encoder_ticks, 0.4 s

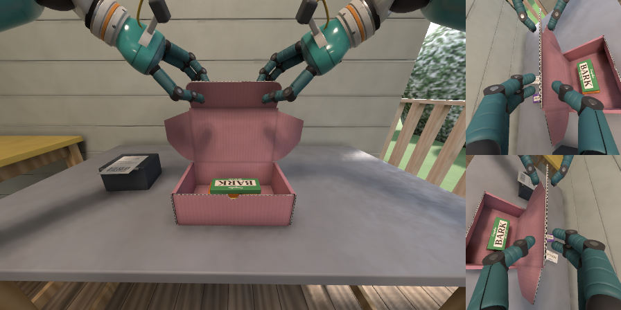R joints 61 50 -27 102 -99 63 -151, 567 -74 270, 42 71 -57, 76 7 64, 26, tips 0 -22 145, 12 23 146, -12 20 147. L joints 61 49 -26 103 -101 64 -150, 566 73 271, 43 -70 -57, -76 6 -65, 25, tips 0 22 146, 12 -20 146, -12 -20 147. Torso joints 475. Base. Head 0 22. Camera 201 0 265, 93 0 -37, 0 -100 0
2746,2614,1736,3205,921,2762,335,26,0,-22,145,12,23,146,-12,20,147,2738,2603,1751,3217,897,2774,346,25,0,22,146,12,-20,146,-12,-20,147,475,0,0,2048,2048,2298

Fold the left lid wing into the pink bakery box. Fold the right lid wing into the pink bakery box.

2725,2680,1791,3207,1011,2819,346,26,0,-22,145,12,22,146,-12,21,146,2718,2673,1805,3217,994,2825,355,26,0,23,146,12,-20,147,-12,-21,146,475,0,0,2048,2049,2298
